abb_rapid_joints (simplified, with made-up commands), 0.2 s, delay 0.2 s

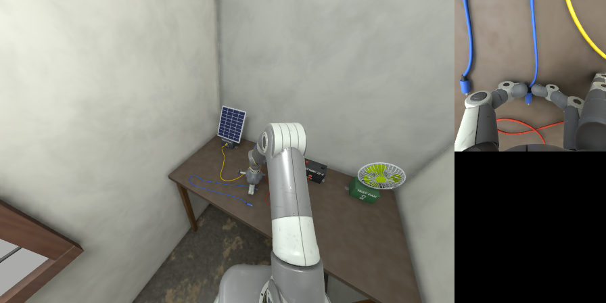R joints -3 46 -2 98 -9 41 3, 627 20 945, 0 0 -100, 98 -21 0, 6, tips 0 -17 158, 30 122 159, 0 12 160, -30 125 157. Torso joints 893. Base. Camera 25 159 1771, 76 2 -65, 3 -100 0
MoveAbsJ [-3.3,46.1,-1.6,98.4,-9.0,41.3,2.6], v10, fine, tool0;
g_MoveTo 5.9;
Set_thumb [0.0,-17.2,157.9];
Set_index [30.3,122.4,159.1];
Set_middle [0.0,12.1,160.0];
Set_ring [-30.3,125.0,156.7];
Set_torso [892.7];
Set_base [0.0,0.0,0.0];

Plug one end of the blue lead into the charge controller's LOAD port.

g_MoveTo 0.3;
Set_thumb [0.0,-17.1,158.0];
Set_index [30.3,124.6,157.6];
Set_middle [0.0,8.7,160.6];
Set_ring [-30.3,124.4,156.3];
